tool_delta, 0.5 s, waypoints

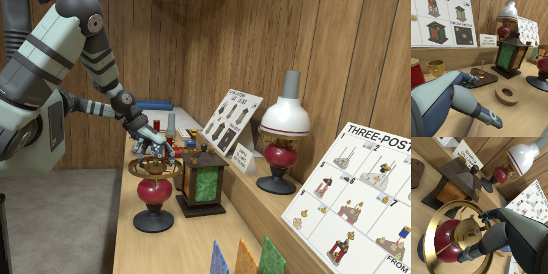R -133 291 792, 0 100 -1, 100 0 1, 81, tips 13 -7 104, 20 87 105, 5 87 105, -8 34 51. L -241 393 1182, 10 57 -81, -99 1 -11, 81, tips 13 10 103, 18 -89 104, 3 -90 105, -11 -90 102. Base. Camera 502, 2 25 97, 100 -8 0

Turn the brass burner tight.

R500499486500501402500t499498500i500501501m500501500r500500503 L501500500500500500500i500500500 B500500500
